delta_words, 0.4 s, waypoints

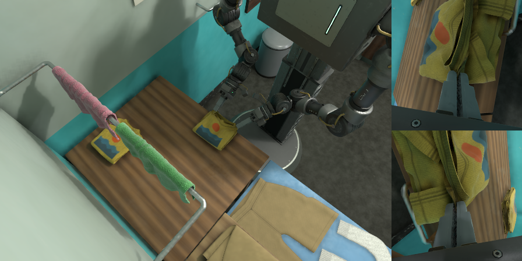R 78 1094 683, -55 50 -67, -34 -86 -37, 3. L 182 1093 587, -84 45 -29, 33 87 37, 3. Base. Camera 1882, -2 89 46, 100 2 0

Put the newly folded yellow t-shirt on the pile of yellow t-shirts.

R right 0 close 3 L up 1 close 3 B500500500
